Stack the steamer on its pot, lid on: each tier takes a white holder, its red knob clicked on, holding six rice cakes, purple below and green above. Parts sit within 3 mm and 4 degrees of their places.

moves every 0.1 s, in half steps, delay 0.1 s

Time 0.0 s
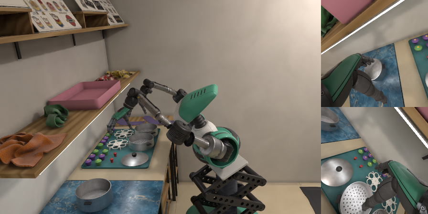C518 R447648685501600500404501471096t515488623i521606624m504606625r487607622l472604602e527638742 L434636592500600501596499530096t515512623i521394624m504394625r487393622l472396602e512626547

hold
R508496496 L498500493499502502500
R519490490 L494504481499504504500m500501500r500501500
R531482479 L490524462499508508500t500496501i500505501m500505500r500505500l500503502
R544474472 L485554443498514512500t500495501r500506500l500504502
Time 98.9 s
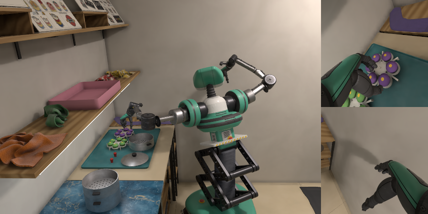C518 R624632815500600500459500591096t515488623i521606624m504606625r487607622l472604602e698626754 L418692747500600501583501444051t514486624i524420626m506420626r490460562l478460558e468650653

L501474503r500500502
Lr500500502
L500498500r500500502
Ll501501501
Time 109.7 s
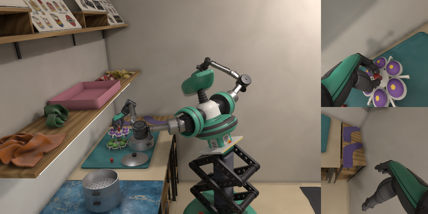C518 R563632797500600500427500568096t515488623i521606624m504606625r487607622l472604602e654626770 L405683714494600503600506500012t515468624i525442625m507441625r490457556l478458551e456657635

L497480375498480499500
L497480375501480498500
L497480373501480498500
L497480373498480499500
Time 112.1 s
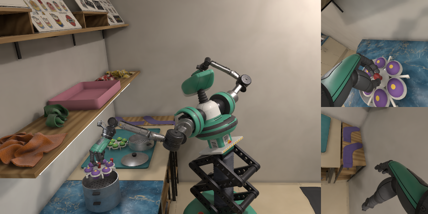C518 R563632797500600500427500568096t515488623i521606624m504606625r487607622l472604602e654626770 L407666555496600499566503575012t516468624i525441625m506441625r490457556l478458551e505649574

L501508449497492501500
L499506478497496501500
L500500494
hold
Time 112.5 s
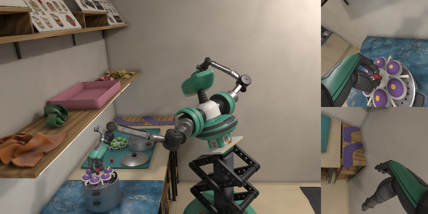C518 R563632797500600500427500568096t515488623i521606624m504606625r487607622l472604602e654626770 L407668545497600498562504578012t516468624i525441625m506441625r490457556l478458551e504648575

hold
hold
hold
L503496503
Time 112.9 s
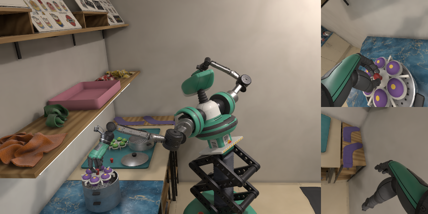C518 R563632797500600500427500568096t515488623i521606624m504606625r487607622l472604602e654626770 L407668545497600498562504578012t516468624i525441625m506441625r490457556l478458551e504648575

hold
hold
hold
Li496514494
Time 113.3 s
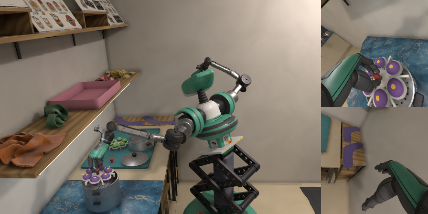C518 R563632797500600500427500568096t515488623i521606624m504606625r487607622l472604602e654626770 L407667545497600498562504578012t516468624i525441625m506441625r490457556l478458551e505648575

hold
L504502501502500501500
L508506503506498500500
L508508503t503480493i498514495
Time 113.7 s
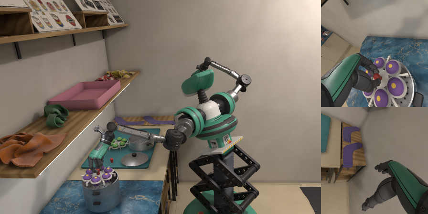C518 R563632797500600500427500568096t515488623i521606624m504606625r487607622l472604602e654626770 L408668546496600499562503578012t516468624i523441625m506441625r490457556l478458551e505648574

L504508501503498499500
L502514501
L502524501
L502534501
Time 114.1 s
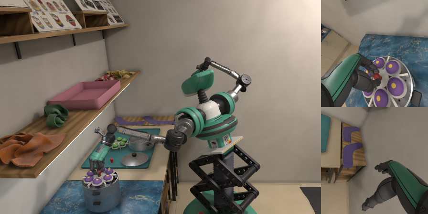C518 R563632797500600500427500568096t515488623i521606624m504606625r487607622l472604602e654626770 L408671546497600501561501579012t516468624i523441626m506441625r490457556l478458551e506649574

L502540501e508516496
L500538500t502481494
L500536500
L502528501
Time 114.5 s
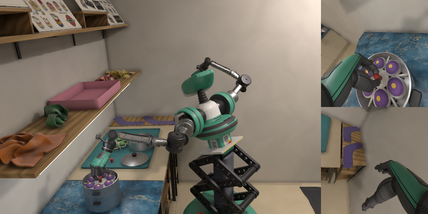C518 R563632797500600500427500568096t515488623i521606624m504606625r487607622l472604602e654626770 L408680546497600501561501579012t516468624i523441626m506441625r490457556l478458551e508652573

L502518501
L500508500
L500504500
hold
